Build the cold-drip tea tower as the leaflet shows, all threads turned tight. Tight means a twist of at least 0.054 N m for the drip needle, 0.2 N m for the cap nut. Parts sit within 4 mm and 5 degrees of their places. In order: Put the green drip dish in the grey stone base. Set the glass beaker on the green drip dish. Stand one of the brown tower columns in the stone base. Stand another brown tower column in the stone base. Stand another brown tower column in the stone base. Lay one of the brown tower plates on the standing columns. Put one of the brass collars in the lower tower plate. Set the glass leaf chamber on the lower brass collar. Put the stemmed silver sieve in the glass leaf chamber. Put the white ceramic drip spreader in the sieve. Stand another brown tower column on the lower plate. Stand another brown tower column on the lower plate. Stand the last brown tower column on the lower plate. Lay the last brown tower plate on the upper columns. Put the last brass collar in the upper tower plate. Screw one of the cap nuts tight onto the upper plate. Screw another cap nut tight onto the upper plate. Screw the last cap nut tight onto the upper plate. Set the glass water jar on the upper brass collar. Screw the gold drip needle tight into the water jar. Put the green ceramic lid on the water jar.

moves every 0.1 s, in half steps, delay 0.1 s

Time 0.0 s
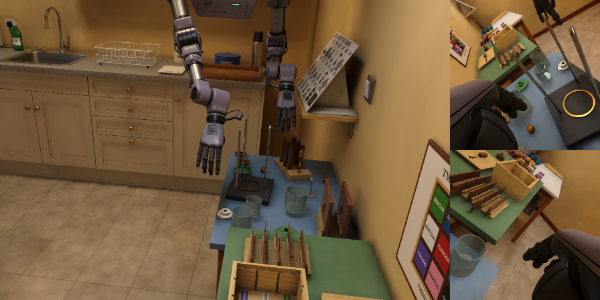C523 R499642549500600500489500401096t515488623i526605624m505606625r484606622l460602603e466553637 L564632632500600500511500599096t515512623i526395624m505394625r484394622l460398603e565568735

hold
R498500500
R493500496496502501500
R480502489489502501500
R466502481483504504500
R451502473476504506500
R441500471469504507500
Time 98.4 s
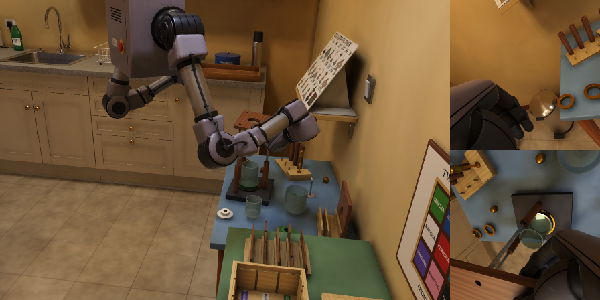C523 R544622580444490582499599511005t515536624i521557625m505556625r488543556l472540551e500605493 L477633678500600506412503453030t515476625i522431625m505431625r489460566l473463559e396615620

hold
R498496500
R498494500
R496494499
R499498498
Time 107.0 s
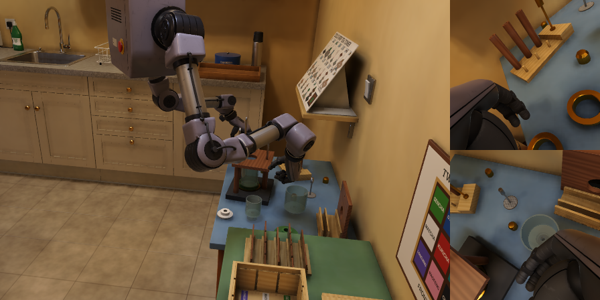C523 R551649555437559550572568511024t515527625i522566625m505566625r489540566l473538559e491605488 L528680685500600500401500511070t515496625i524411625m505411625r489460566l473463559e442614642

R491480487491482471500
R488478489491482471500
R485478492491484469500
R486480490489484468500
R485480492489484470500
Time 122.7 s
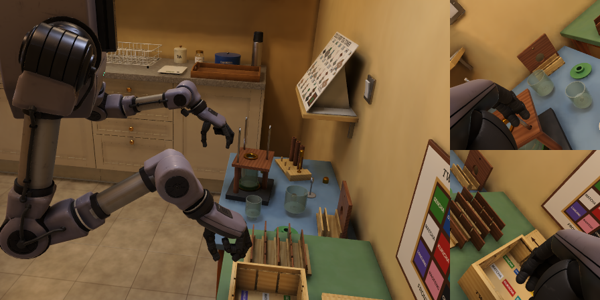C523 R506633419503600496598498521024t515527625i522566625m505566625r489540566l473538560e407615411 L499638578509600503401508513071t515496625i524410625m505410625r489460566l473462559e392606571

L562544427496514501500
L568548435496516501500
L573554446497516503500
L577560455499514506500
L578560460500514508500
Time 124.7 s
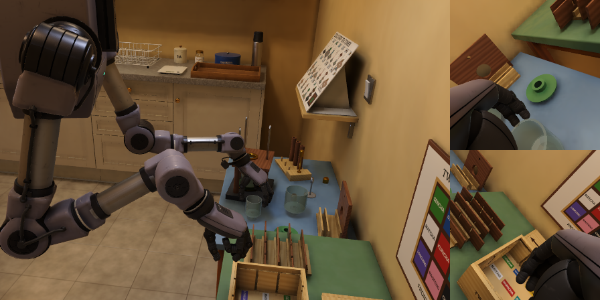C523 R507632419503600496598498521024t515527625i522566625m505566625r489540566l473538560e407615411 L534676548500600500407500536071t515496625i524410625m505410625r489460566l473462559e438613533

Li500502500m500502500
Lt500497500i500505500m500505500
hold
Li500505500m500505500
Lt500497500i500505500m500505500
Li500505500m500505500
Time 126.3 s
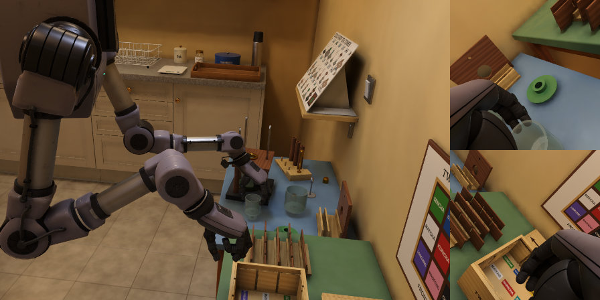C523 R507632419503600496598498521024t515527625i522566625m505566625r489540566l473538560e407615411 L534674548500600500407500536051t515489624i523422625m505422625r489460563l473462556e437613533

L500468500r500500497l500500498
L500480500r500499497l500500498
hold
Lr500499497l500499498
hold
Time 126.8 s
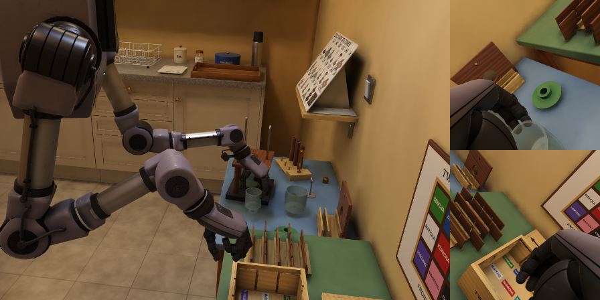C523 R507632419503600496598498521024t515527625i522566625m505566625r489540566l473538560e407615411 L534668548500600500407500536051t515489624i523423625m505423625r488459558l473462554e437613532

L501496502500498500500
L501474513497494503500t500485499r500499499l500499498
L500448523496488509500
L504422534495480513500
L502408540494474515500
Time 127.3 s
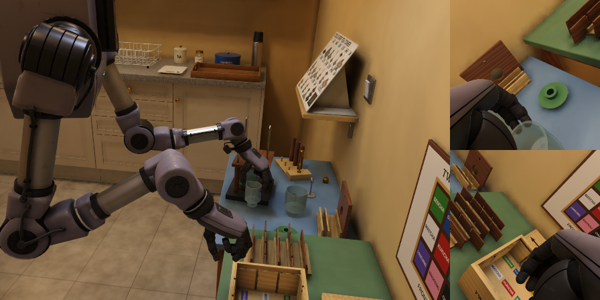C523 R507632419503600496598498521024t515527625i522566625m505566625r489540566l473538560e407615411 L534661551496600498405496530051t514490624i523424625m505423625r488457556l472460551e437613534

L506404543497470514500
L510408542497468512500
L516412543496464507500t502484498l500499500
L521414547497462505500
L521418555501464504500
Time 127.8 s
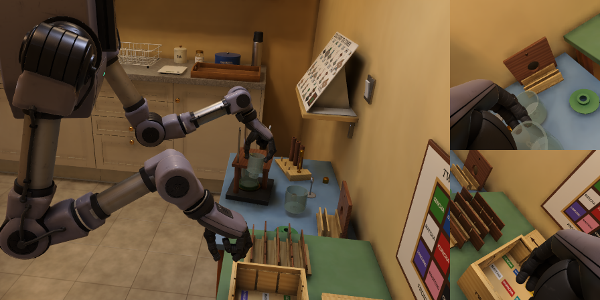C523 R507632419503600496598498521024t515527625i522566625m505566625r489540566l473538560e407615411 L536637562488599491401488501051t514489624i523424625m505423625r488457556l472460551e445609540

L519418563503468505500
L508420568505470505500
L498422576508472508500
L486430579508472508500
L478442581508470508500
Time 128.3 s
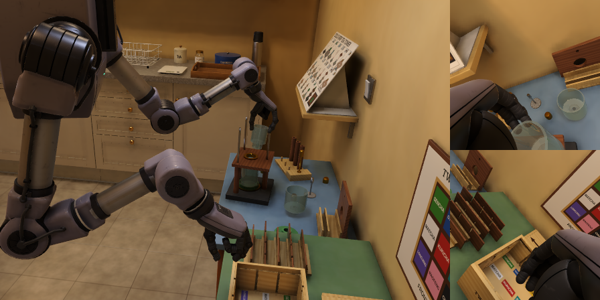C523 R507632419503600496598498521024t515527625i522566625m505566625r489540566l473538560e407615411 L538616580485599491405483472051t515489624i523424625m505423625r488457556l472460551e455602550

L472472578510468502500
L475506568511468497500
L484550548512474486500
L494578532511478480500
L496588516506488485500
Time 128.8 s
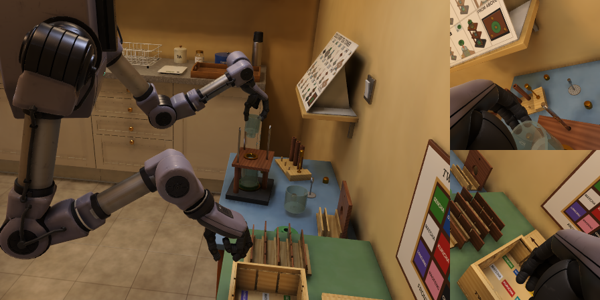C523 R507632419503600496598498521024t515527625i522566625m505566625r489540566l473538560e407615411 L533617597492600496416491446051t515489624i523424625m505423625r488457556l472460551e451601559

L499576504502496492500
L502560500
L502546499
L500524500
hold
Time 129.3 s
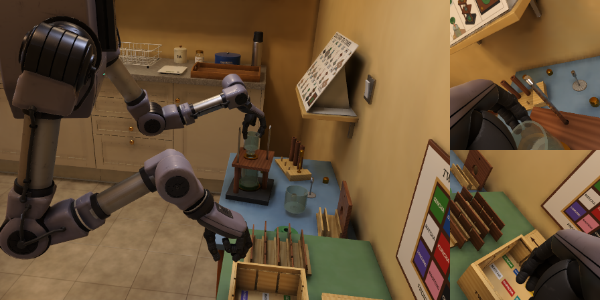C523 R507632419503600496598498521024t515527625i522566625m505566625r489540566l473538560e407615411 L533634598497600497418496443051t515489624i523424625m505423625r488457556l472460551e442606557

L500500500
hold
hold
hold
L502502499
L505502497
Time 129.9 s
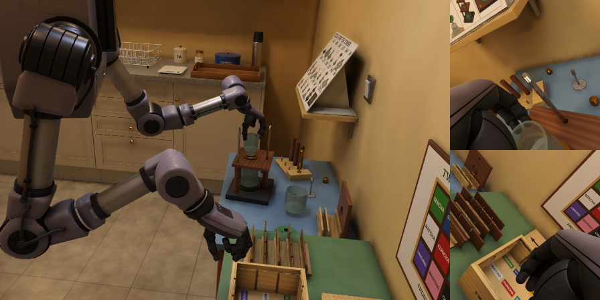C523 R507632419503600496598498521024t515527625i522566625m505566625r489540566l473538560e407615411 L533634598497600498418496443051t515489624i523424625m505423625r488457556l472460551e442607556

hold
L502500500
L500506500
L500512500
L500516500
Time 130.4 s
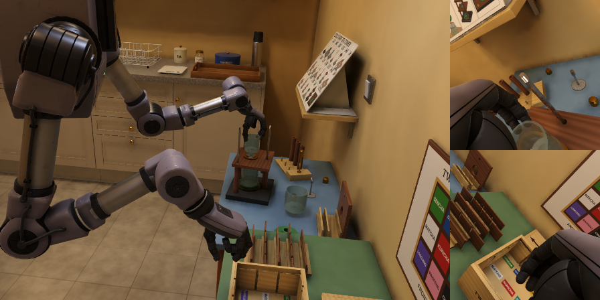C523 R507632419503600496598498521024t515527625i522566625m505566625r489540566l473538560e407615411 L534635598497600498418496443051t515489624i523424625m505423625r488457556l472460551e442607556

L500514502
L500514500
L500514500
L500516500t503484499
L500514500
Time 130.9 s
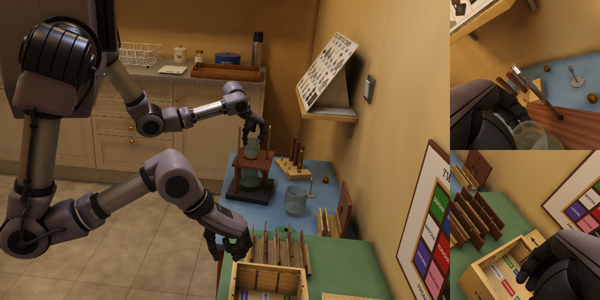C523 R507632419503600496598498521024t515527625i522566625m505566625r489540566l473538560e407615411 L534640598497600498418496443051t515489624i523424625m505423625r488457556l472460551e442607555

L500508500
hold
Lt500484498
hold
Lt500488499i500506499m500506499
Lt500496500i500502500m500502500
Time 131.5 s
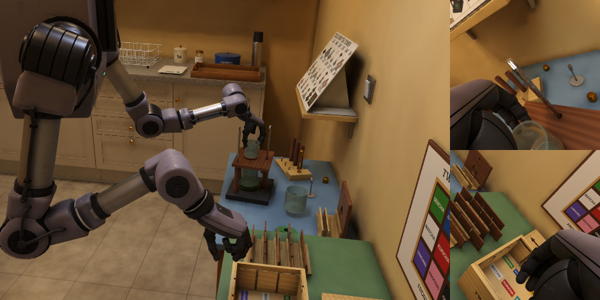C523 R507632419503600496598498521024t515527625i522566625m505566625r489540566l473538560e407615411 L534641598497600498418496443051t516490624i523424625m505423625r488457556l472460551e441607555

Lt501500500i500499500m500499500
Lt501501500
L500502500i500499500m500499500
Lt500501500i500499500m500499500
Lt500503500i500497500m500497500
Lt500506500i501492500m500492500r500501503l500501502
Lt499504500i501492500m500492500r500502506l501502505
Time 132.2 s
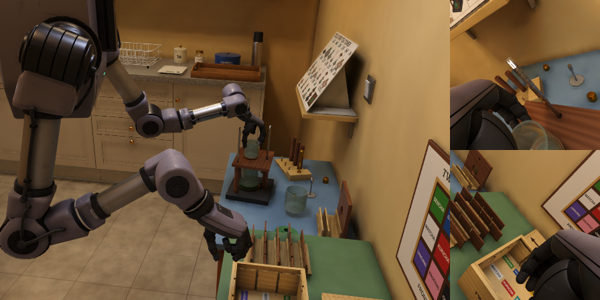C523 R507632419503600496598498521024t515527625i522566625m505566625r489540566l473538560e407615411 L534641598497600498418496443058t516493624i523420625m505420625r488457556l472460551e441607555

Lt499501500r500503507l501503506
L500496500t499498500r500501506l500502505
L500478500r500500504l500501504
L500456502t500498500
L500436502
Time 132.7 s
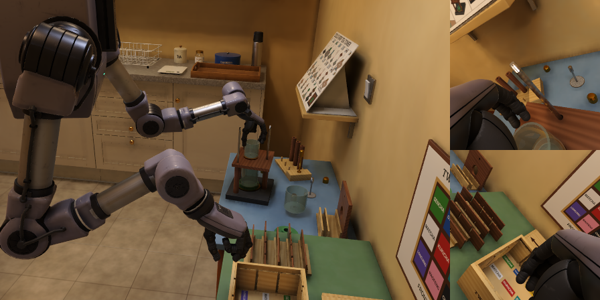C523 R507632419503600496598498521024t515527625i522566625m505566625r489540566l473538560e407615411 L534638598497600498418496443066t515495624i524413625m505413625r489460565l473463558e442607555

L497428503500498500500t500498500i500502500m500502500r500500501
L488418505500496498500t500495500i499505500m500505500
L477416509500492498500t500492500i499509500m500509500
L459424515500488500500t500490500i499510500m500510500
L450438518500486502500t500489500i499511500m500511500
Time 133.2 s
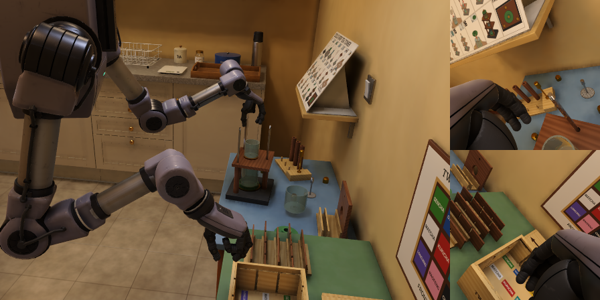C523 R507632419503600496598498521024t515527625i522566625m505566625r489540566l473538560e407615411 L530618600499600498420498439053t515488624i523420625m505420625r489460566l473463559e443605560

L452454517500488502500t500490500i499511500m500511500
L464466512t500490500i500505500m500505500
L482482506t500497500i500504500m500505500
Lt500497500m500502500
Lt500498499i500503499m500502499
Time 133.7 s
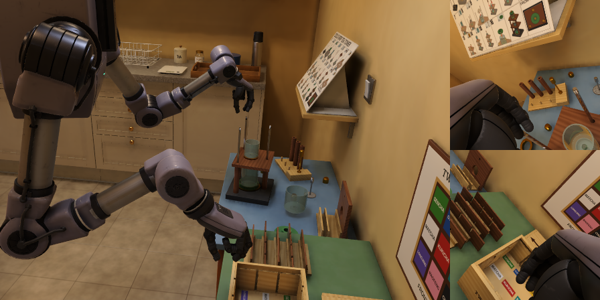C523 R507633419503600496598498521024t515527625i522566625m505566625r489540566l473538560e407615411 L521608603498600498425498434029t515476624i522431625m505431625r489460566l473463559e438604567

Lt500493498i500505499m500504499r500500498l500499499
Lt500501500i500499500m500500501r500501500l500500501 B501501499
Lt500497500i500501500m500502500r500500499l500499500 B508503490
Lt500502501i500498500m500498500r500500501l500500501 B520506474
Lm500499500 B534510457
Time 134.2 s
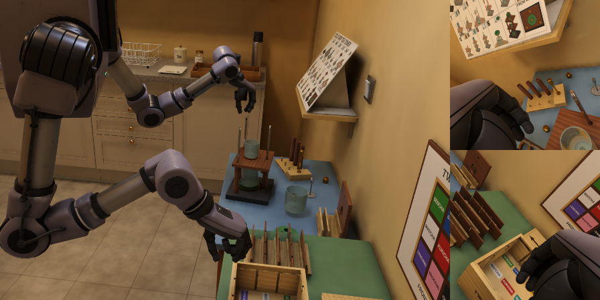C523 R507633418503600496598498519024t515527625i522566625m505566625r489540566l473538560e408615411 L525609602498600498423497436023t515472624i522434625m505434625r489460565l473462559e440603568

B546513443
B551515436
Li500500501 B550514436
B544512444
B534510457
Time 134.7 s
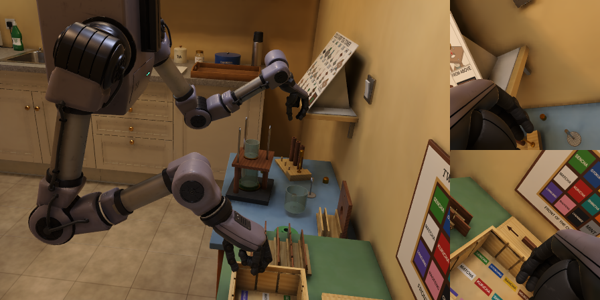C523 R517632409502600495600497498024t515527625i522566625m505566625r489540566l473538560e417615422 L574608584498600499411497454026t515473624i522433625m505433625r489460566l473462560e480603569

B520506474
hold
hold
hold
hold
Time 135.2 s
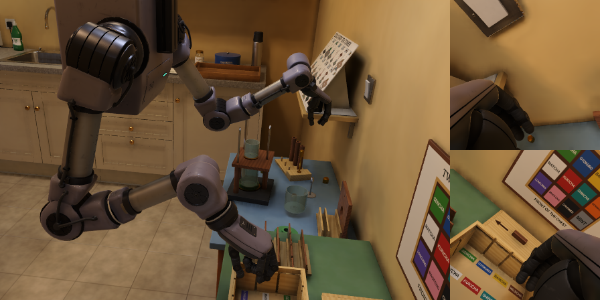C523 R519633405502600495600498491024t515527625i522566625m505566625r489540566l473538560e422615426 L587609576497600499409497459026t515474624i522433626m505433625r489460566l473462560e498603567

hold
hold
L500522494502492499500
L500548490504484499500
L500574490507478498500
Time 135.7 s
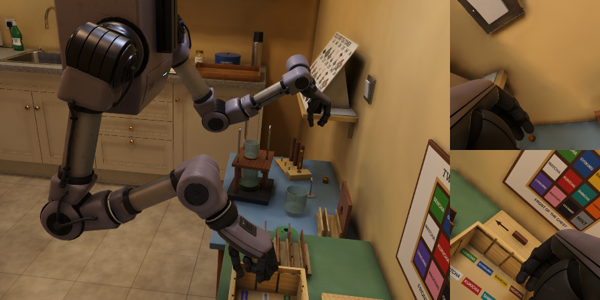C523 R519633405502600495600498491024t515527625i522566625m505566625r489540566l473538560e422615426 L587612576498600500410498456026t515474624i522433626m505433625r489460566l473462560e497604566

L504586501509476496500
L507592514507478498500
L511592523504484499500
L516590533500488500500
L520588536498492500500
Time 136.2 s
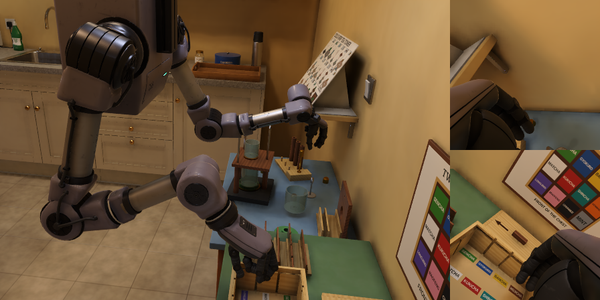C523 R519632405502600495600498491024t515527625i522566625m505566625r489540566l473538560e422615426 L589635579499600504420501441026t515474624i522433626m505433625r489460566l473462560e492609557

L525584541498496500500
L527582542496498499500
L524578543497498497500
L518572544
L511558538499498498500
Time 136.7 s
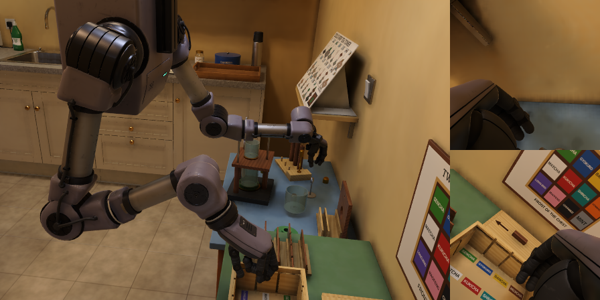C523 R519632405502600495600498491024t515527625i522566625m505566625r489540566l473538560e422615426 L595657589498600501422499438026t515474624i522433626m505433625r489460566l473462560e495607559

L507542529
L504522516499500498500
hold
L501500502500500498500
hold
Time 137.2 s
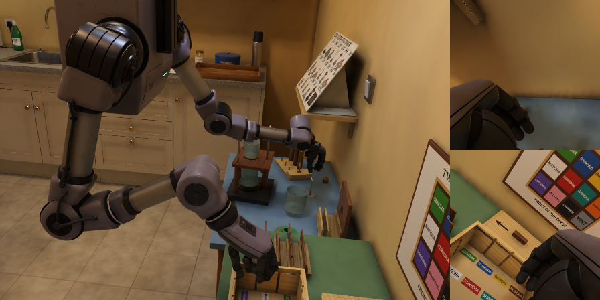C523 R519632405502600495600498491024t515527625i522566625m505566625r489540566l473538560e422615426 L597665594500600500422500437026t515474624i522433626m505433625r489460566l473462560e499605561

hold
L500524500
L500548500
L499554498
L499544498
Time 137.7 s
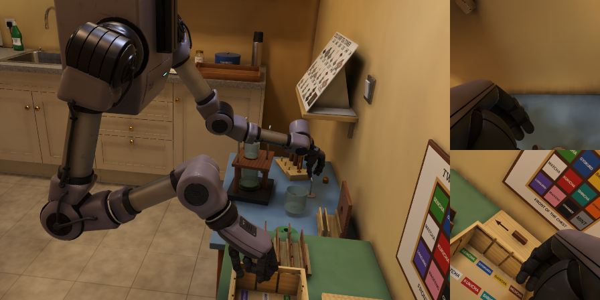C523 R519632405502600495600498491024t515527625i522566625m505566625r489540566l473538560e422615426 L597671595500600500422500437026t515474624i522433626m505433625r489460566l473462560e500604560

L500524498
L500510500
hold
Lt500499500i500503500m500502500
Lt500495500i499506500m500505500
Li499506500m500505500
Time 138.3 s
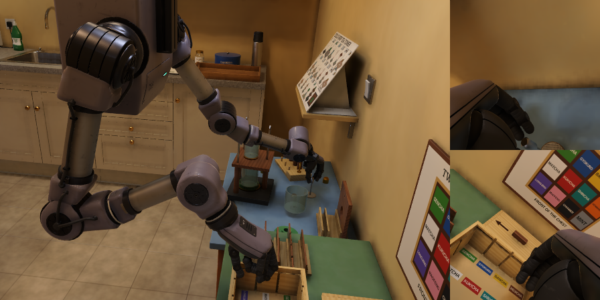C523 R519632405502600495600498491024t515527625i522566625m505566625r489540566l473538560e422615426 L597676594500600500422500437026t515474624i522433626m505433625r489460566l473462560e502603558

Lt500496500i499507500m500505500
Lt500496500i499507500m500505500
Lt500496500i499507499m500505500
Lt500496500i499507499m500506500
Lt500496500i500504500m500506500
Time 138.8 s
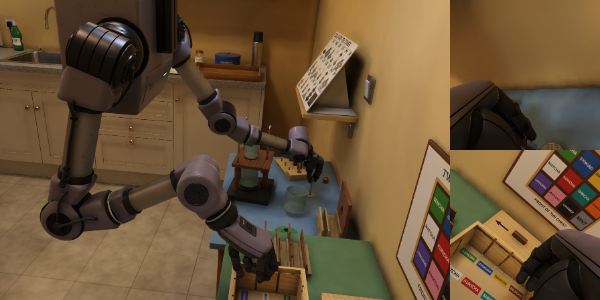C523 R519632405502600495600498491024t515527625i522566625m505566625r489540566l473538560e422615426 L597676594500600500422500437009t515467624i521444626m505441626r489460566l473462560e502603558

Lt500501500i500501500m500506500
Lt500496499i500502499m500502499
Lt501490497i500504498m500503497r500500498l500500498
Lm500501498r500500497
L500496500t501490497m500504498l500500497
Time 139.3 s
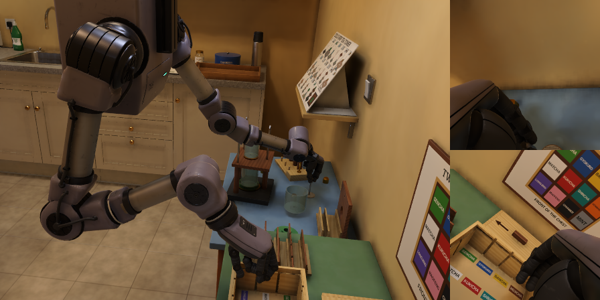C523 R519632405502600495600498491024t515527625i522566625m505566625r489540566l473538560e422615426 L597676594500600500422500437004t515466624i521448625m505445626r489460565l473462559e502603558

L500484500i500504498m500505497r500500497
L500470502m500506497r500500497l500500498
L500466502t501490497i500505498m500507497l500500498
L502468500r500500497l500500498
L502480499l500500498
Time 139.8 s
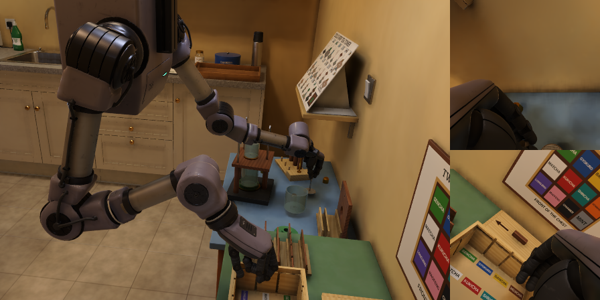C523 R519632405502600495600498491024t515527625i522566625m505566625r489540566l473538560e422615426 L597671595500600500422500437003t515464624i521448625m505444625r489460561l473462556e500604560

Lt501489497r500499497l500499498
Ll500499498
Lr500499498l500499498
L500500500t501488496i500505498r500499499l500499498
Lm500507496r500499499
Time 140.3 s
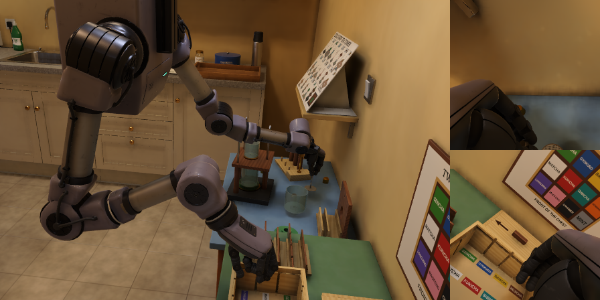C523 R519632405502600495600498491024t515527625i522566625m505566625r489540566l473538560e422615426 L597668594500600500422500437002t515464624i521448625m505444626r488459557l473461552e500604560

L498500500r500498499l500499499
hold
Lm500508496
L500500500t500487495i500506498
hold
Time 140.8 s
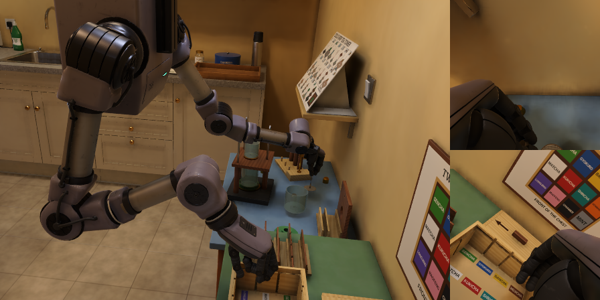C523 R519632405502600495600498491024t515527625i522566625m505566625r489540566l473538560e422615426 L597668594500600500422500437002t515463624i521448625m505444625r488457556l472460551e499605560

hold
L495478486498500500500
L488456472
L483436461498500500500
L481424454498500500500
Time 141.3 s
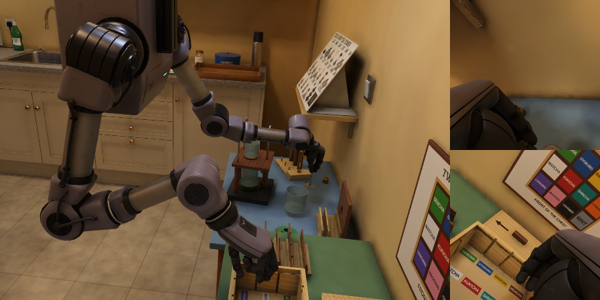C523 R519632405502600495600498491024t515527625i522566625m505566625r489540566l473538560e422615426 L595662591500600499422500437002t515463624i521449625m505444625r488457556l472460551e496606560

L487412453498498500500
L496408458500496500500
L510404467503496503500
L522402477507496506500
L527400482507496506500
